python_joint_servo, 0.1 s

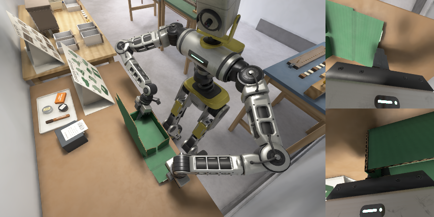R joints 69 39 -109 121 -148 78 -76, 383 -133 21, 43 -6 -90, 12 99 0, 9. L joints 64 55 -83 96 -102 74 -145, 437 264 37, -1 -9 -100, 10 99 -9, 0. Torso joints 422. Base. Camera 622 379 806, -40 -47 -79, -79 62 3
right.servo_j([1.210, 0.675, -1.896, 2.113, -2.578, 1.359, -1.330])
right.gripper.move(0.009)
left.servo_j([1.114, 0.959, -1.450, 1.672, -1.782, 1.297, -2.527])
left.gripper.move(0.000)
torso.move(0.422)
base.move(0.000, 0.000, 0.000)

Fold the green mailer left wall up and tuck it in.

right.servo_j([1.199, 0.671, -1.906, 2.109, -2.617, 1.358, -1.316])
right.gripper.move(0.000)
left.servo_j([1.084, 1.004, -1.393, 1.664, -1.640, 1.232, -2.603])
